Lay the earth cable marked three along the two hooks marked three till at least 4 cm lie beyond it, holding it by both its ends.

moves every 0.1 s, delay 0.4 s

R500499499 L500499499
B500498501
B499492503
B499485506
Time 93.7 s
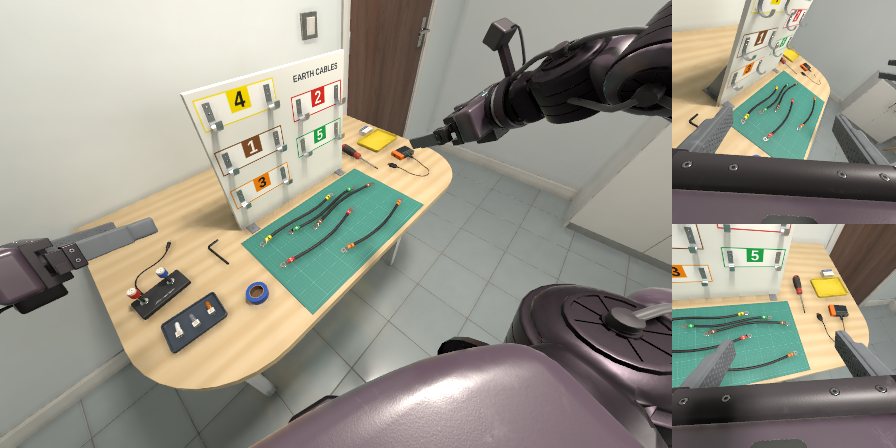C548 R550554364469559574579473555110e622538264 L430562306545533583586460469110e386593202

B498477508
B498470511
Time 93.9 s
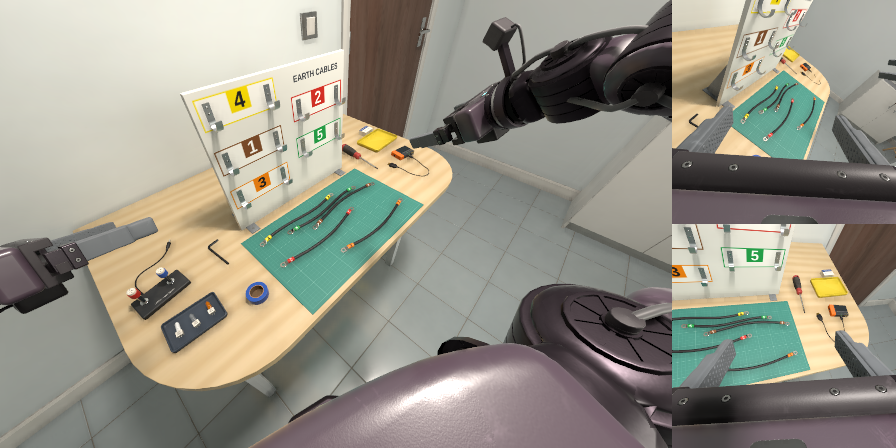C548 R550554364469559574579473555110e622538265 L430562306545533583586460469110e386593202

B497464514
B497458516
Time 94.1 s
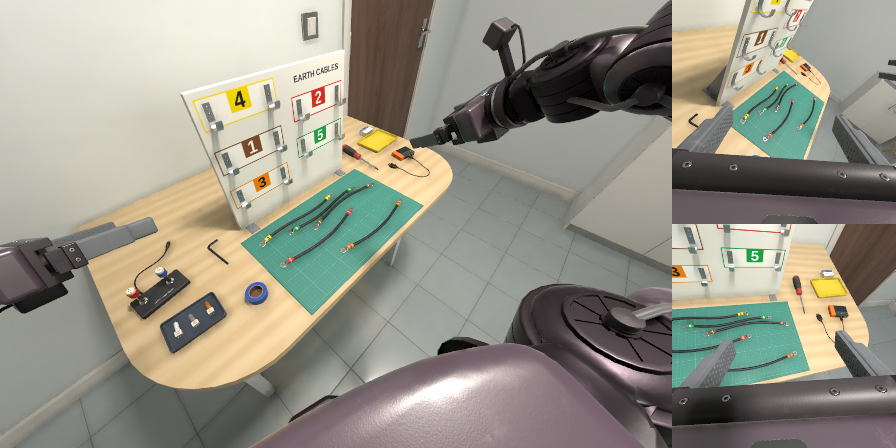C548 R550554364469559574579473555110e623538264 L430562306545533583586459469110e387593202

L501500499 B497452518
B496447521
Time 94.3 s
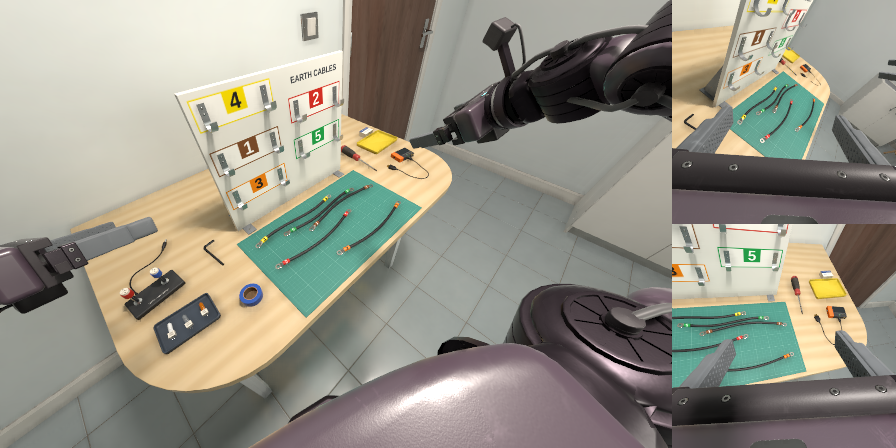C548 R550554364469559574579473555110e622538264 L430562306545533583586459469110e385593202

B496443522
B496440523
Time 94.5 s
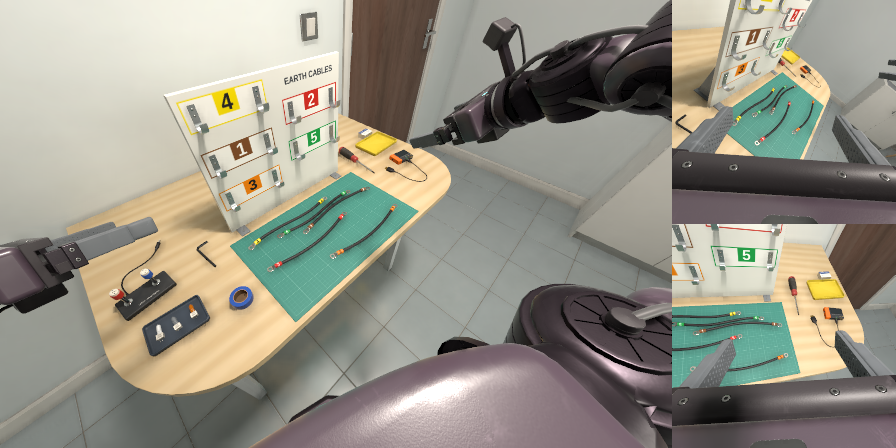C548 R550554364469559574579473555110e621538263 L430562306545533583586460469110e384593202

B496437524
B496435525
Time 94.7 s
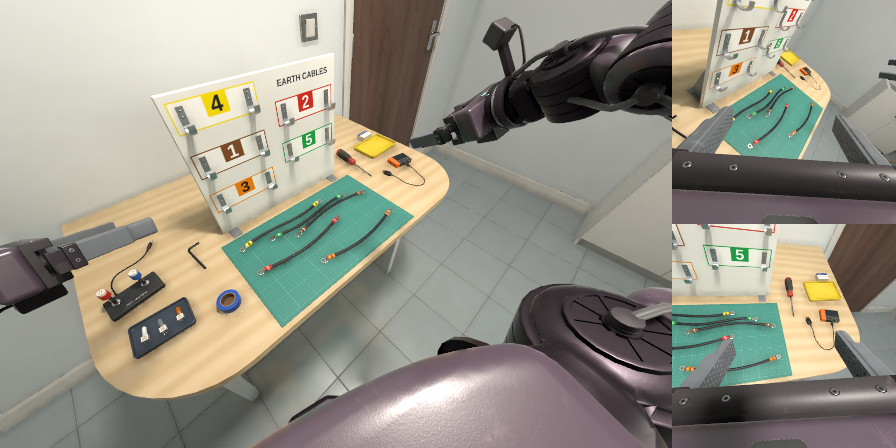C548 R550554364469559574579473555110e620538263 L430562306545533583586460469110e384593202

B496435525
B495435525
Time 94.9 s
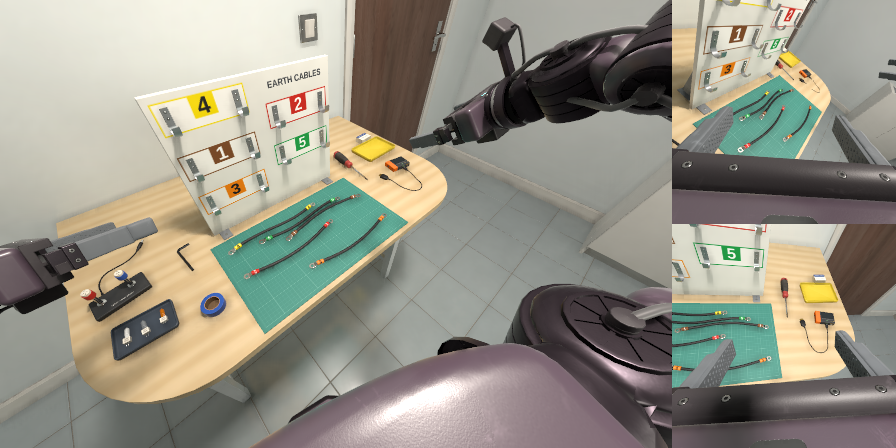C548 R550554364469559574579473555110e622538265 L430562306545533583586460469110e386593202

B495435525
B496437524
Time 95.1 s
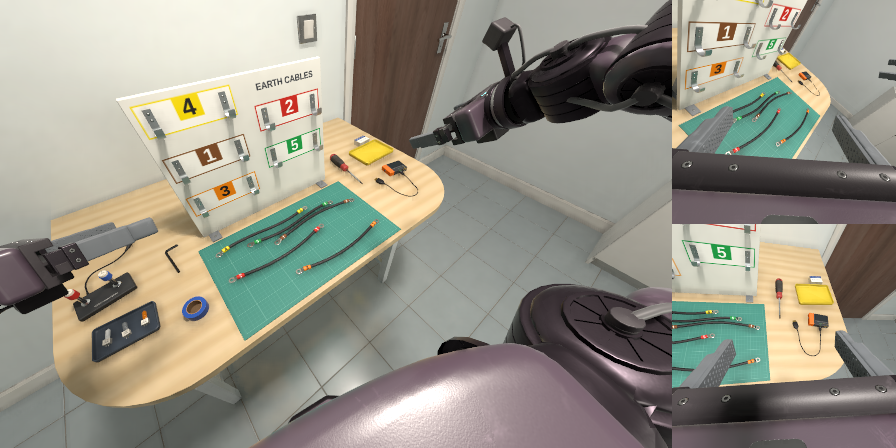C548 R550554364469559574579473555110e619538262 L430562306545533583586460469110e383593202

B496440523
B496443522
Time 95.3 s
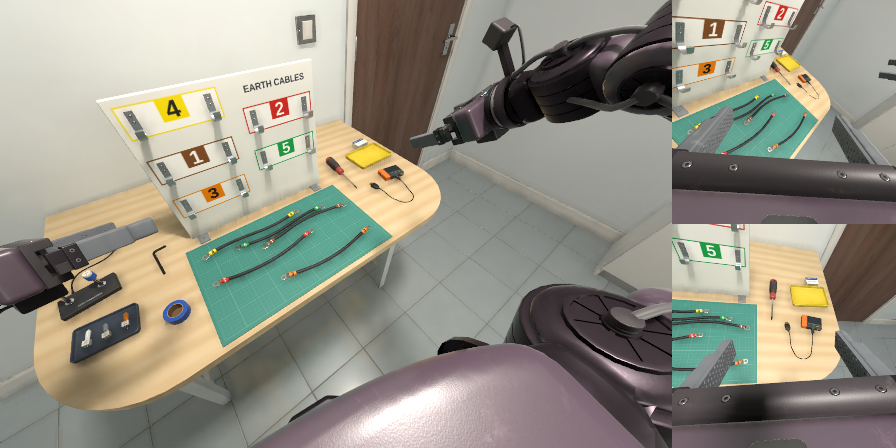C548 R550554364469559574579473555110e622538265 L430562306545533583586460469110e386593201

B497447520
L499499498 B497452518
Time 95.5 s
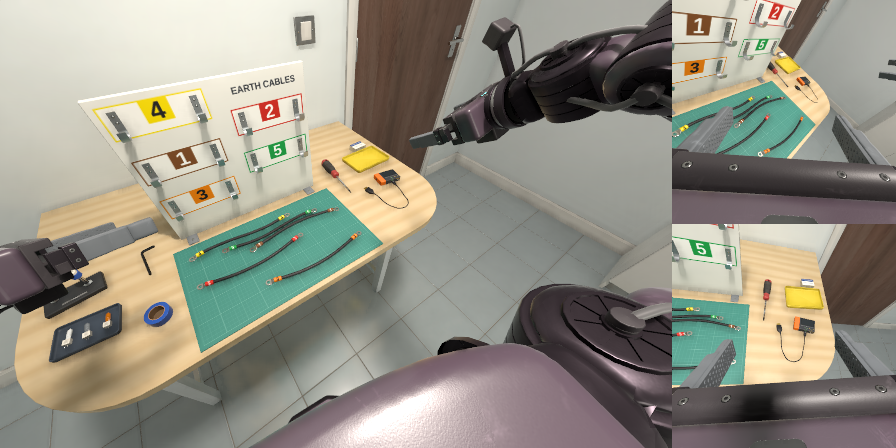C548 R550554364468559574579473555110e619538262 L430562306545533583586460469110e383593202

B497458516
B497464514
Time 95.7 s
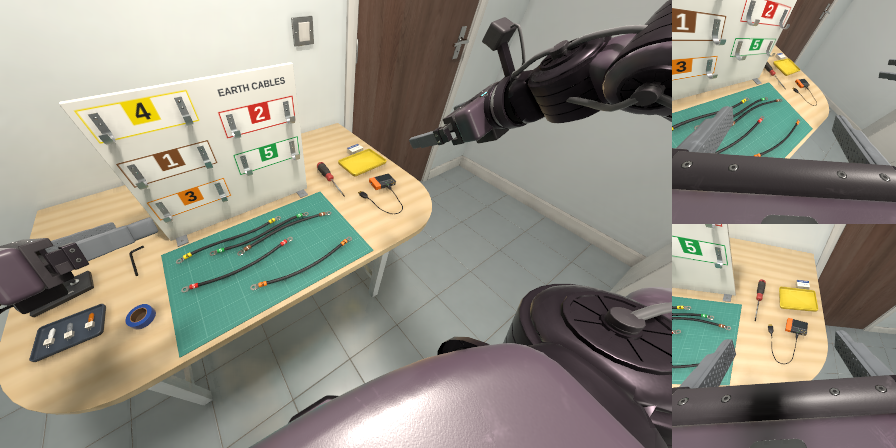C548 R550554364468559574579473555110e622538265 L430562306545533583586460469110e386593201

B498471512
B498477509
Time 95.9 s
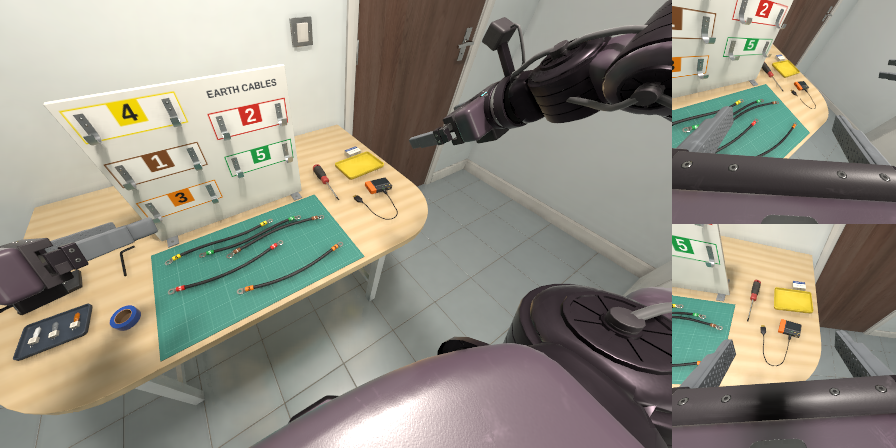C548 R550554364468559574579473555110e619538263 L430562306545533583586460469110e383593201

B499484506
B499492503
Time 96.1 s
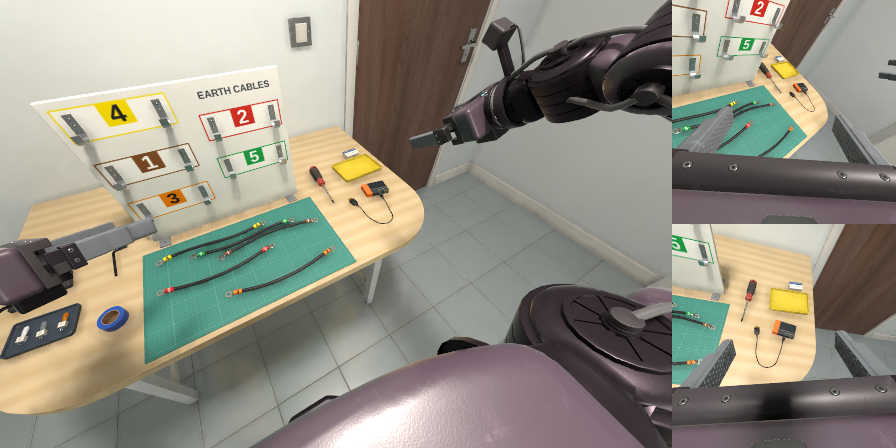C548 R550554364468559574579473555110e620538263 L429562306545533583586460469110e384593201

hold
hold
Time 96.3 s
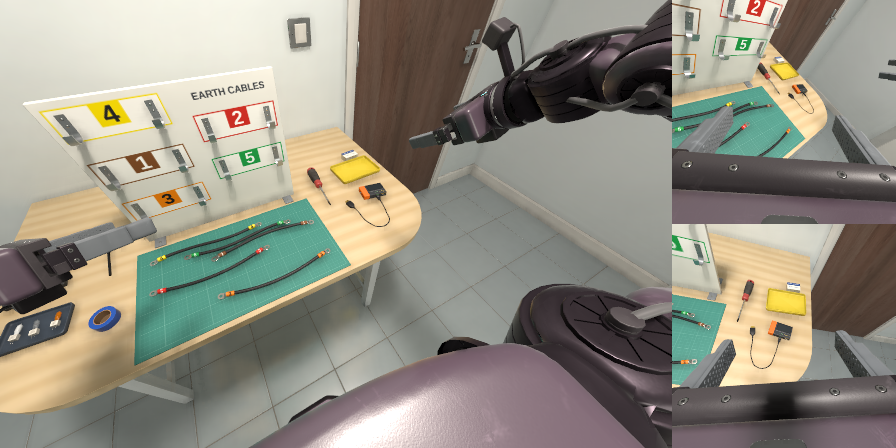C548 R549554364468559574579473555110e620538264 L429562306545533583586460469110e384593201

hold
hold
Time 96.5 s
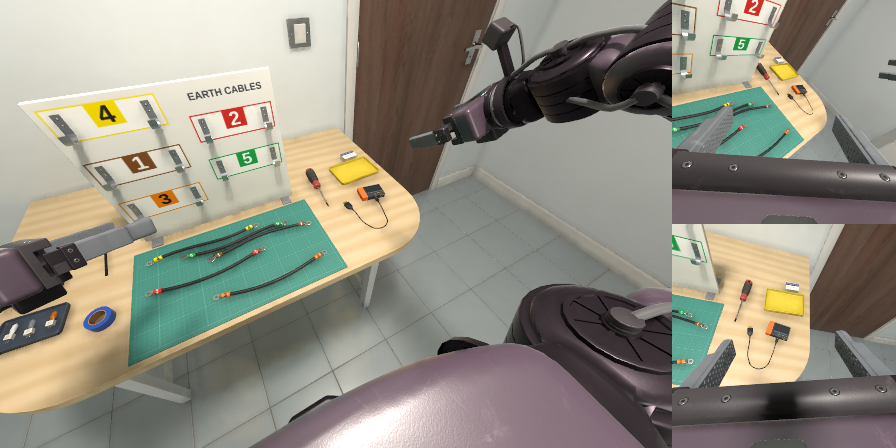C548 R549554364468559574579473555110e621538264 L429562306545533583586460469110e385593201

hold
R497503497500497500500 L500502500500501501500e498497497
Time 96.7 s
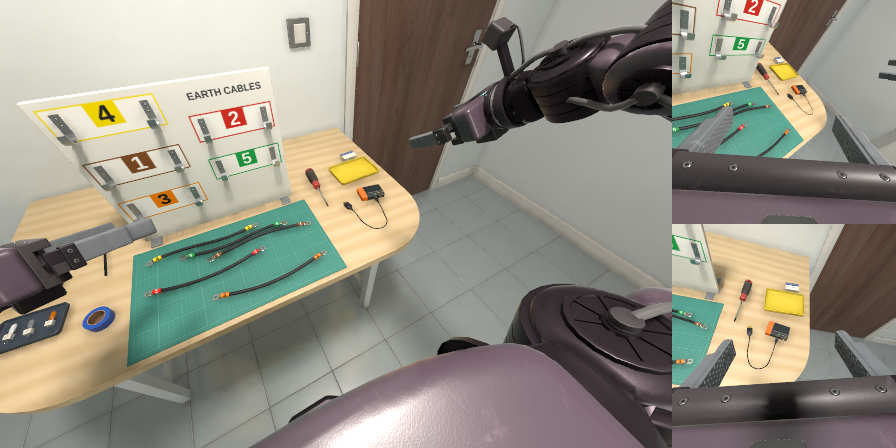C548 R550554364468559574579473555110e622538265 L429562306545533583586460469110e386593201

R492506494499494499491 L499505500500503502491e497494494
R488511491498490497500 L499510500500505504500
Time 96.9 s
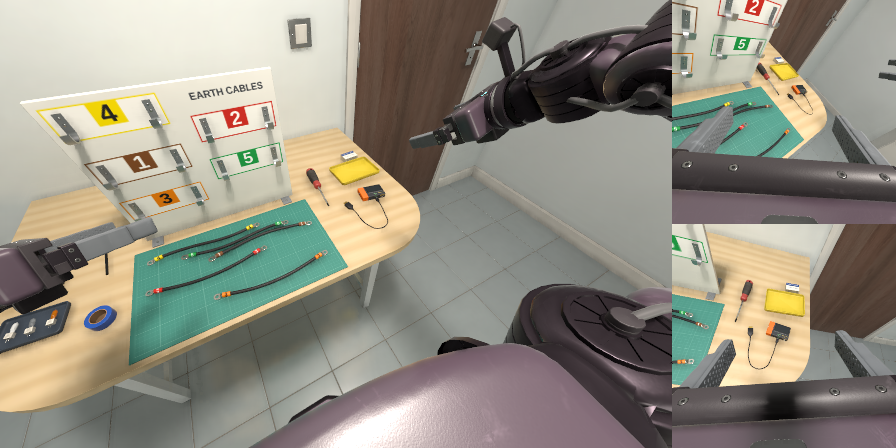C548 R550554364469559574579473555110e622538265 L430562306545533583586460469110e387593202

R484516488498486497484 L499514501500506506484
R482519487498484497500 L499515502500508506500e495491495
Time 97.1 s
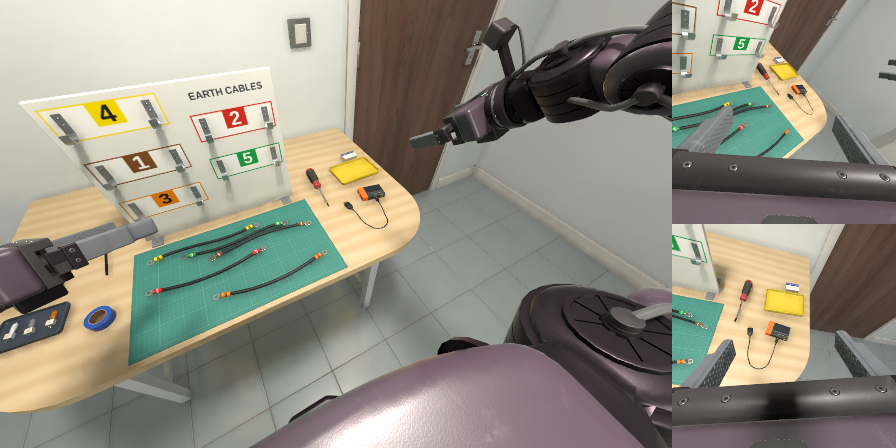C548 R550554364468559574579473555110e622538265 L430562306545533583586460469110e386593202

R481519487498483497477 L499516502499509507493e491484492
R480519487497483497500 L498517502499508507500e492486497
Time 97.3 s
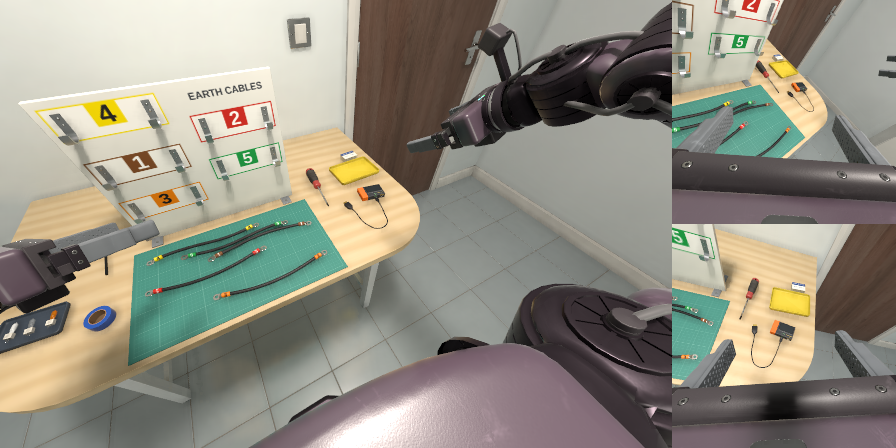C548 R547556363464560571575473560110e622539264 L430564307547535581586462467110e386592200

R480520488497483496490 L499516502500508507492
R480521488497483496500 L499517502500509508500
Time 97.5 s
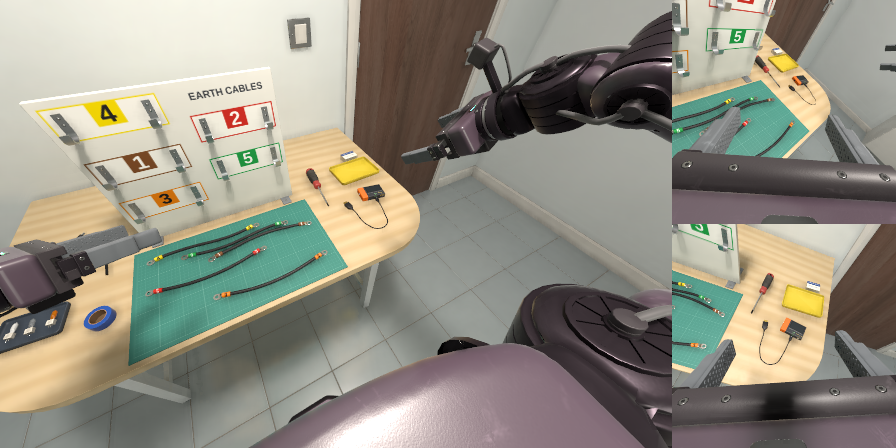C548 R544561360458563566567472569110e622539264 L430567307549537579586466462094e386591200

R480520488497482497491 L499517501499510508492
R480520489497482497500 L499517501499510508500
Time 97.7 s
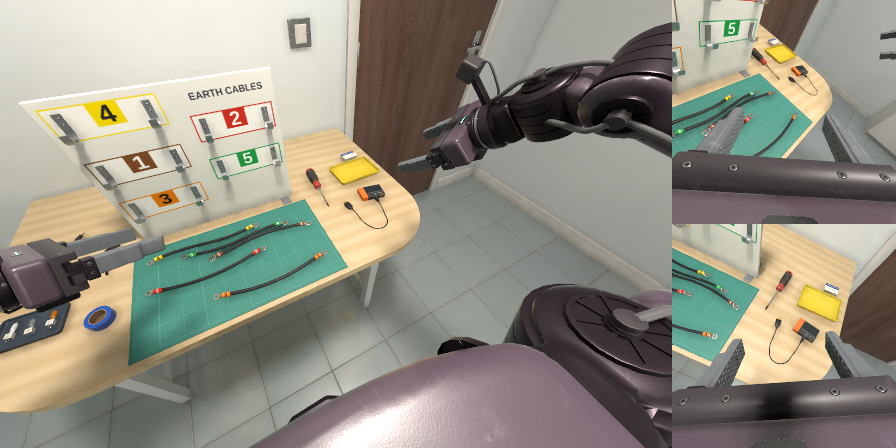C548 R539565358451565558556472578087e622539264 L429571308553540575585470456087e383588198

R480521489497483496492 L499517501500510508491e495490508
R481521490497483496500 L499518502500510509500e493486507
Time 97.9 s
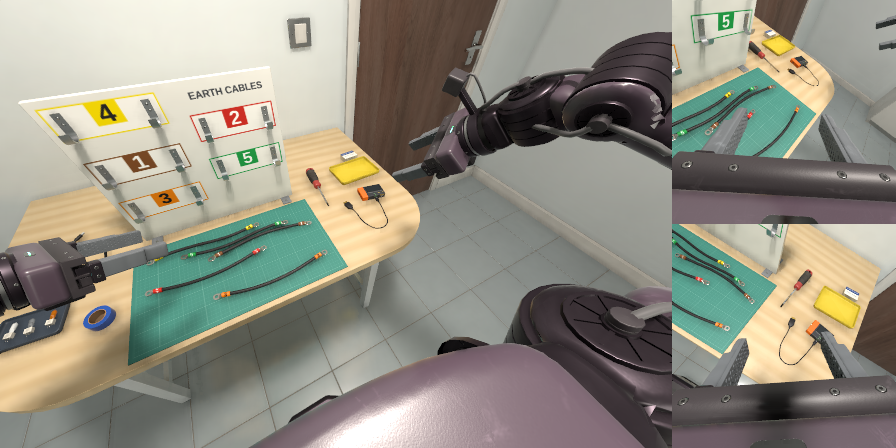C548 R535570355446568550544472585079e622539266 L429574309555543571583475451079e382586198

R481520491498483497490 L498518501499510509490e493484509
R480521492498483497500 L498518501499510509500e494486511
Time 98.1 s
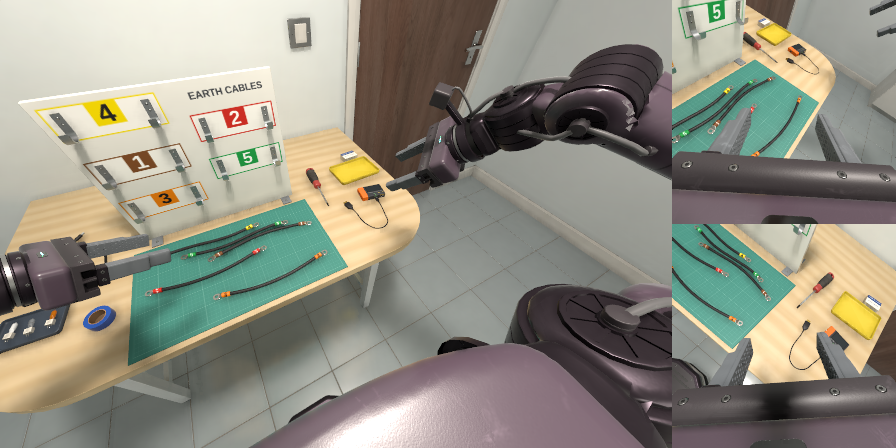C548 R530574353442570541532473591070e622539269 L429578309558547567581480445071e381584200

R480521492497483496490 L498517501500511509490e494486513
R480521493497483496500 L498518501499512510500e495488516
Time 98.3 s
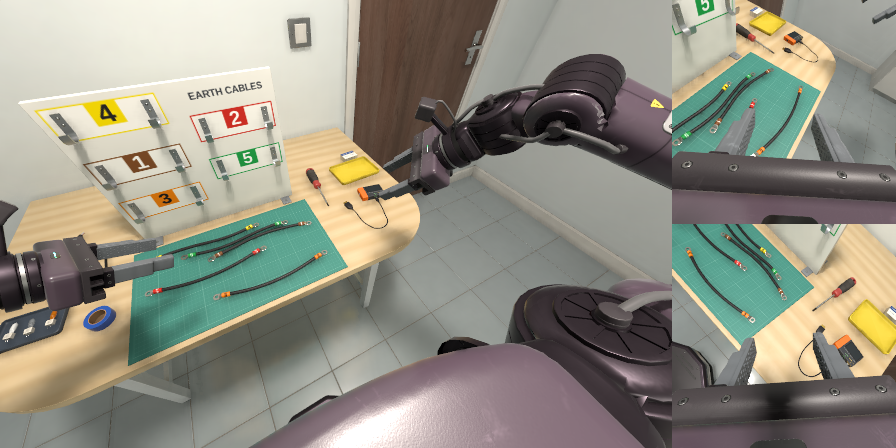C548 R526579351439573531518475595062e621540275 L428583310560551562577485438062e380583202

R480521495497483497489 L498519501499512511489e496488518
R480521496497483497500 L499519501499512511500e497489519
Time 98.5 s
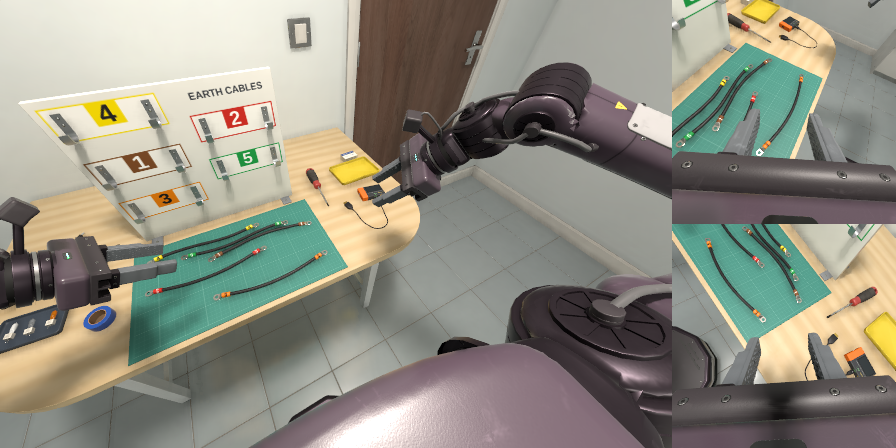C548 R521584349437575522505476597052e620541281 L428587310560556557573490432052e379579203

R480522497498483496495 L498518500499513511496e498489520
R480521499498484496500 L497518500499513511500e499489520
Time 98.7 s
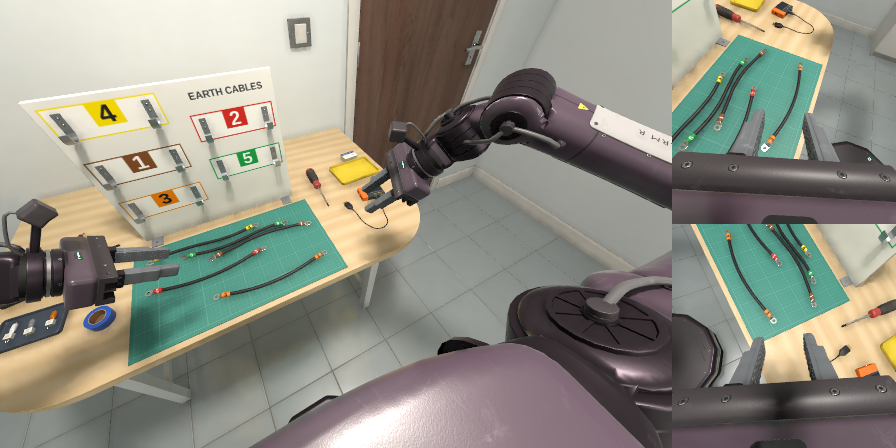C548 R517589348437577511491479597042e617544289 L428591311561561551567495426042e378576206

R480520501497484497500e468514533 L497518500499513511500e500489520
R482518503498486497500e469506529 L497517500499513511500e500487520
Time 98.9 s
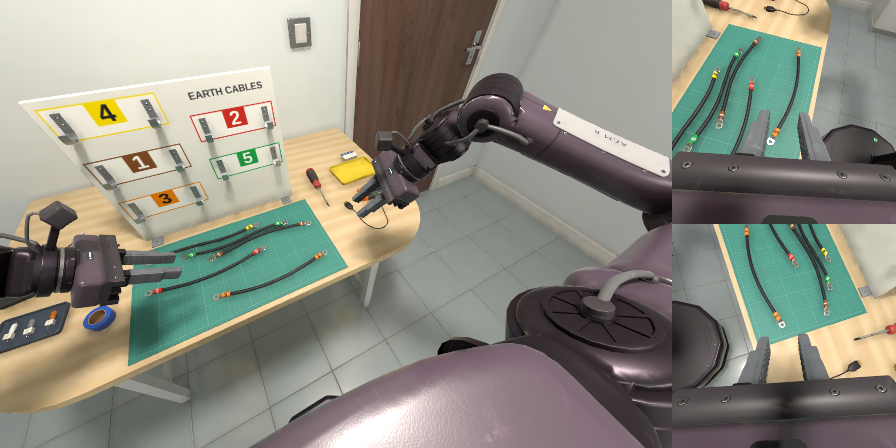C548 R512594347438579501477482596031e613549297 L427596311560566545560500420031e377573209

R484515504499488497500e471503524 L498514500500512510500e500487518
R489512502499491498500e478501517 L499510499500508508500e500489513
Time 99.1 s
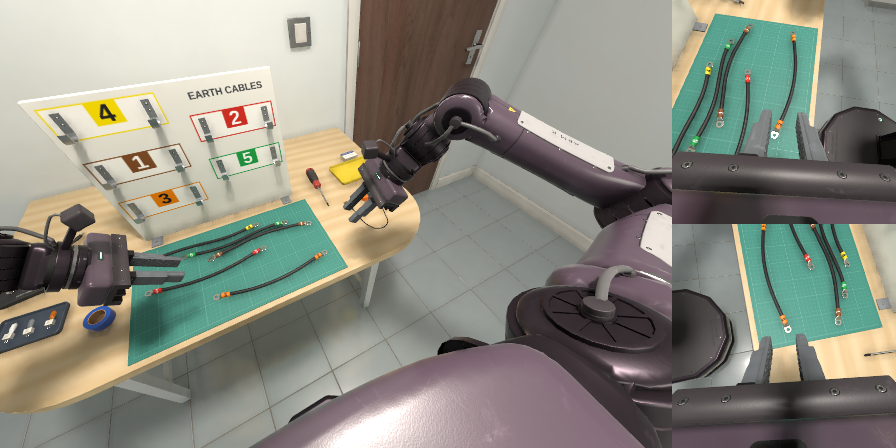C548 R507599347441580491464484592026e608555305 L427600312559571538551504414026e376571213

R493507501499495499500e485499511 L499506498500505505500e500492509
R497502500500498499500
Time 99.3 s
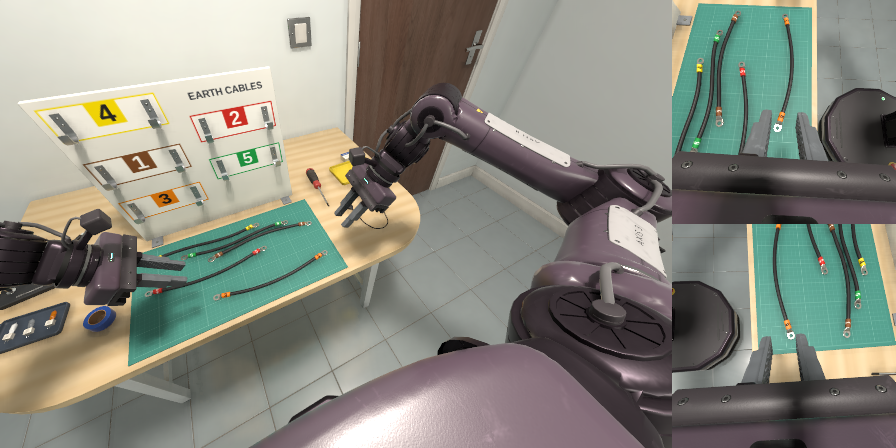C548 R503604347444581482453487587026e601558312 L426604312556576532542507409026e376568217

R500500499 L500500499500501501500
hold
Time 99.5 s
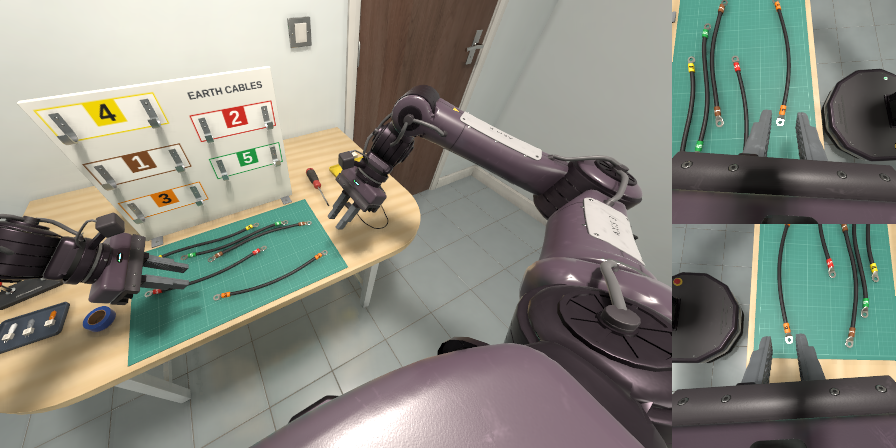C548 R500608348448582476444489582026e593559319 L426608312552581526532510406026e376564222

hold
hold
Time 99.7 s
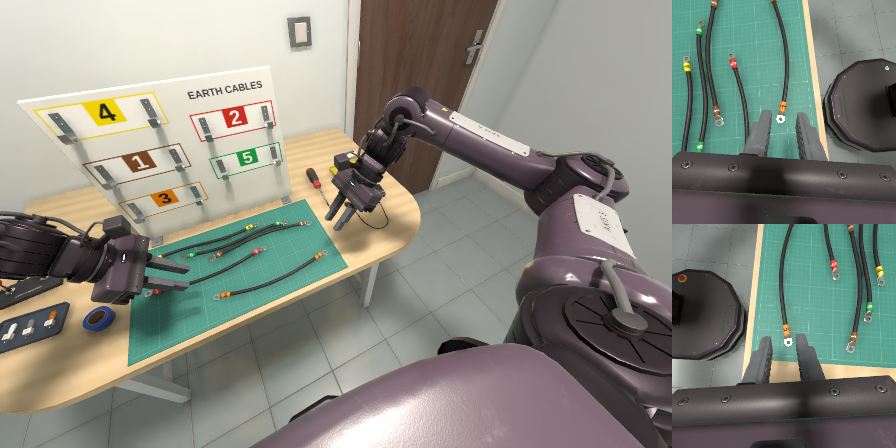C548 R499608349449582474443490582026e592559320 L425608312551582525530510405026e376563222

hold
L501498498
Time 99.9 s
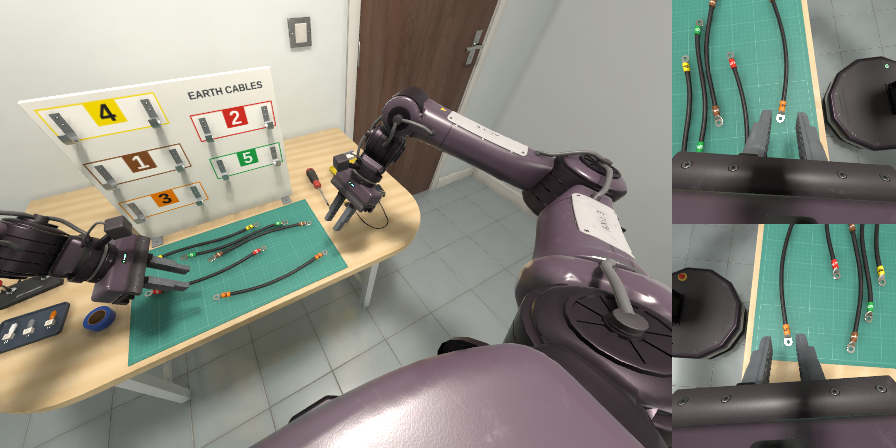C548 R499609349450583475443490581026e591558320 L425608312551582525529511405026e376563223

R500498498
L500499498
hold
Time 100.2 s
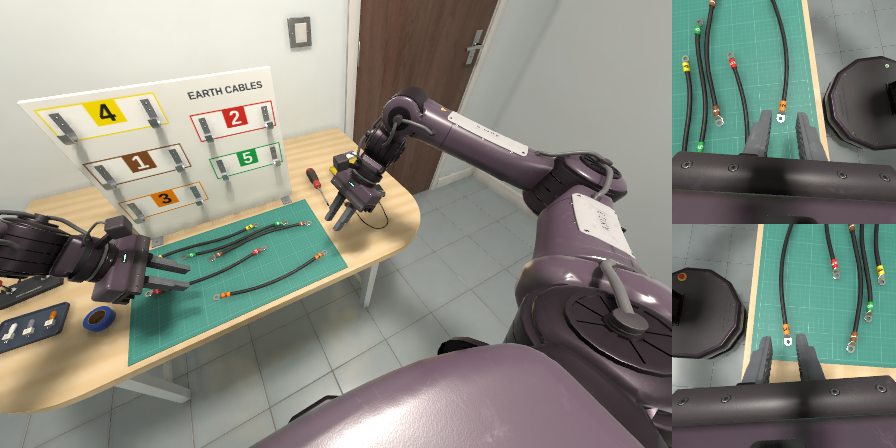C548 R499609349449583475443490581026e591558320 L425608312551582525529511405026e376563223

hold
hold
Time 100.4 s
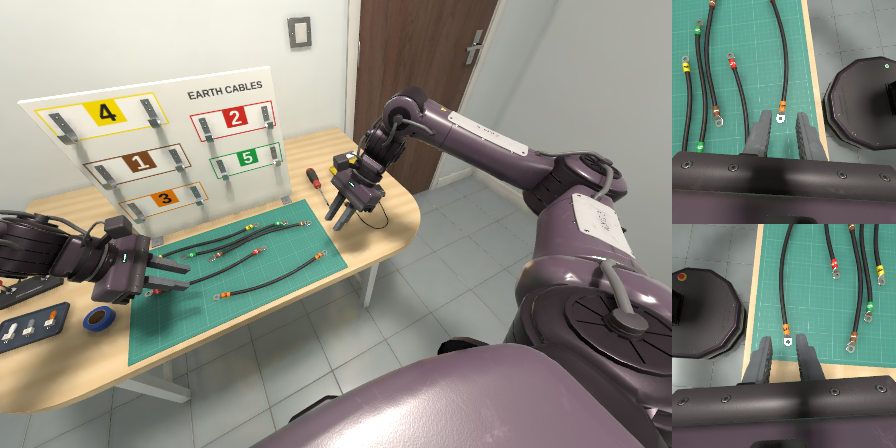C548 R499608349449583475443490582026e591558320 L426608312551582525529511405026e376563223

R497504498 L504504501e501500503
R492511496e497498503 L508511503e501496504
R487520493e495497504 L512520506500499500500e501496506
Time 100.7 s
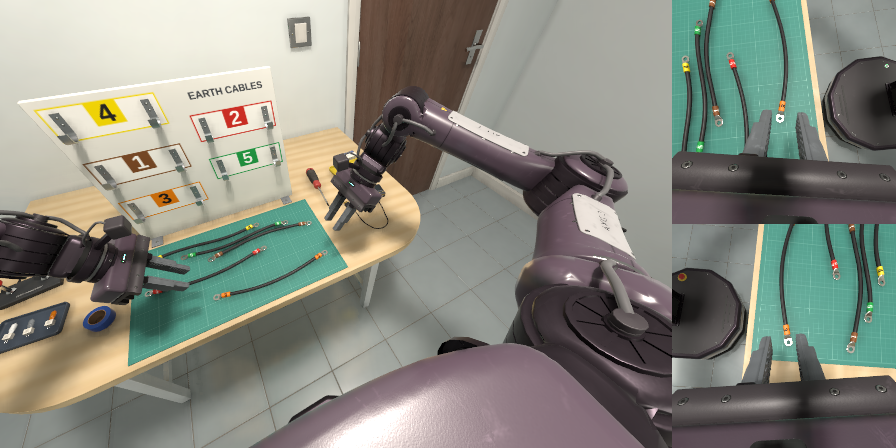C548 R499608348449583475443490582026e592558320 L426608312551582525529511405026e376563223

R483527492e492502505 L515527507e503504510
R482533492 L516533508500499499500e505512512
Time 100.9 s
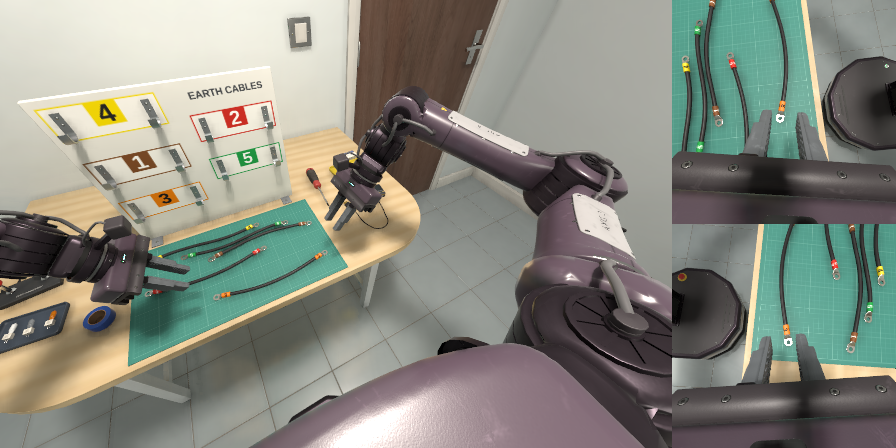C548 R498608349449583475443490582026e592558320 L426608312551582525530511405026e376563223

R485537494 L514537508e506516511
R490534497501501500500 L509534506501499500500e505514508
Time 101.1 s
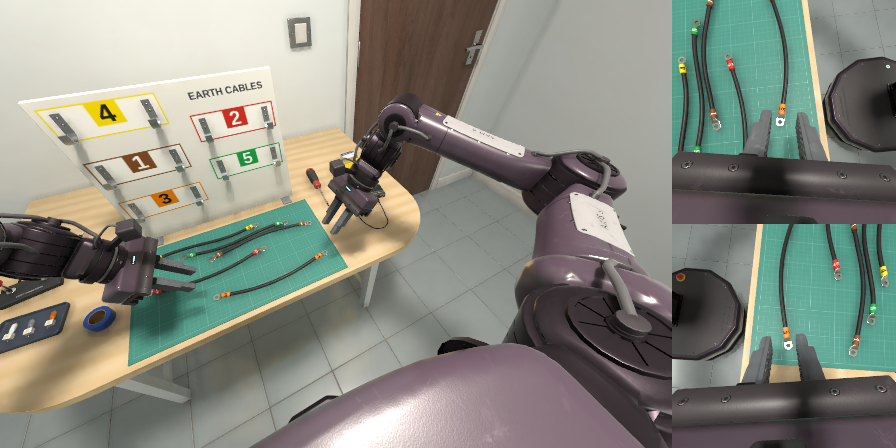C548 R496612348449583475443490582026e591558321 L428612313551582525530510405026e376562223

R494528499 L504528503
R497520499 L502521501
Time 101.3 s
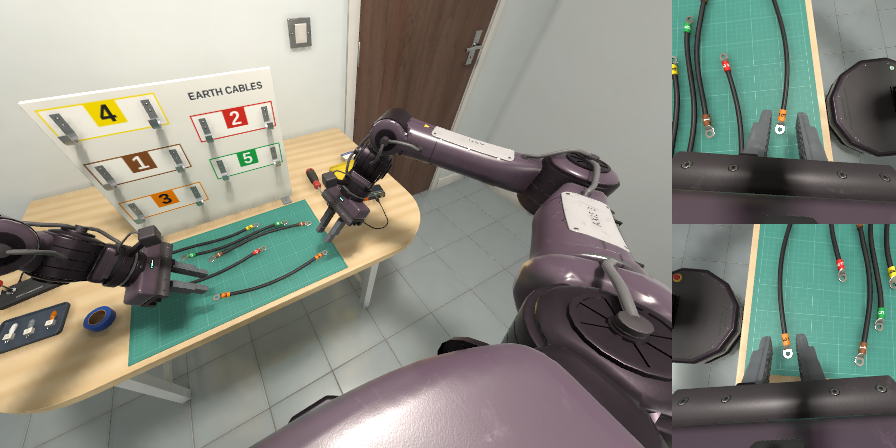C548 R491621346450583475443490581026e588560322 L432621315551582525531510405026e377564226

R499516500 L500516501
R499513500 L499513500
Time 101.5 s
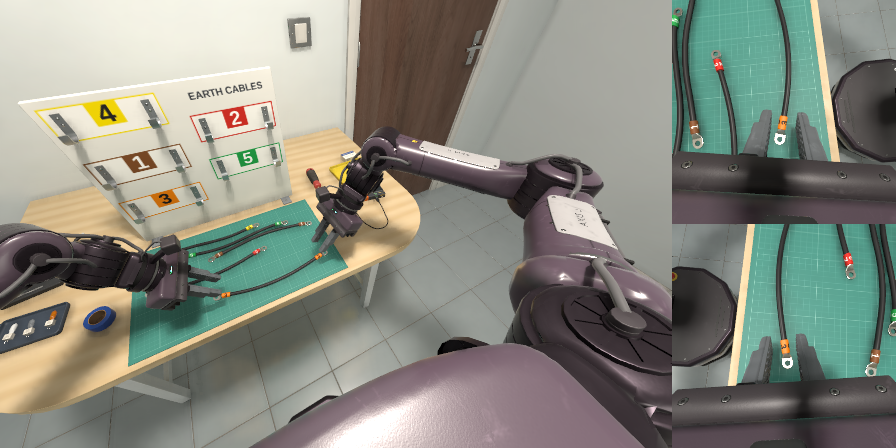C548 R489627345450583475443490582026e587561322 L434627317552582525531510405026e378566227

R499510500 L500510500
R500505500 L500505500
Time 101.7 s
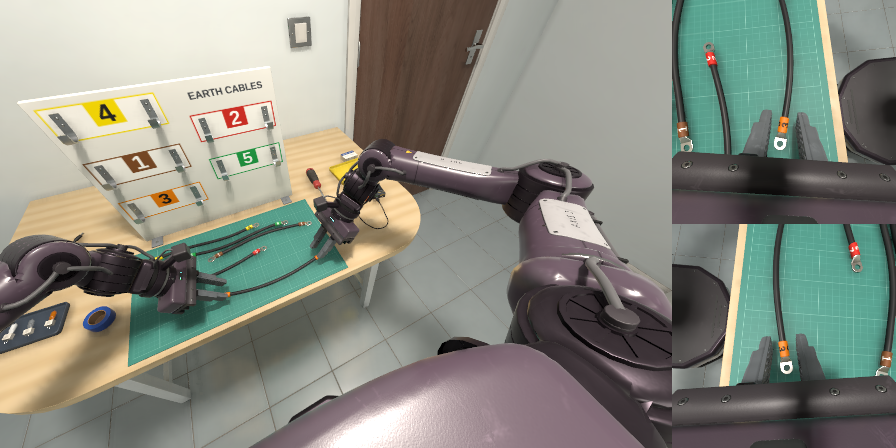C548 R488633345450583475443490582026e586563323 L435633317551582526531510406026e379569228

hold
hold
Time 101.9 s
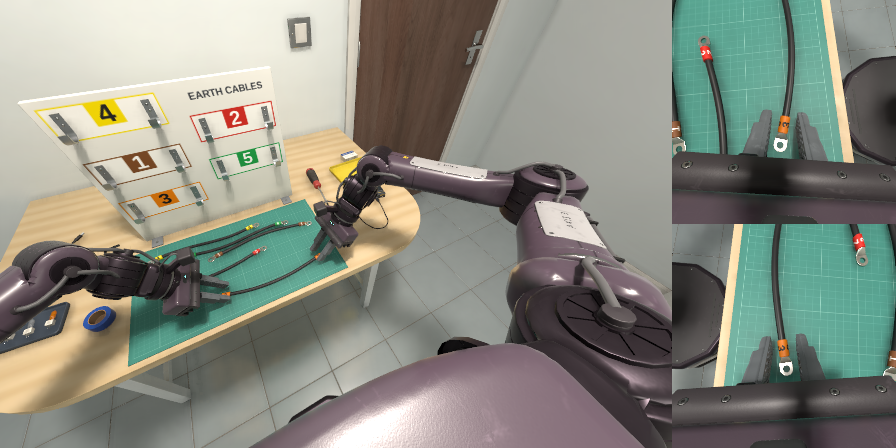C548 R488637345449583476443490582026e585565323 L435637318551582526531510406026e379571229

R501502499500500500475 L500502499500500500474
hold
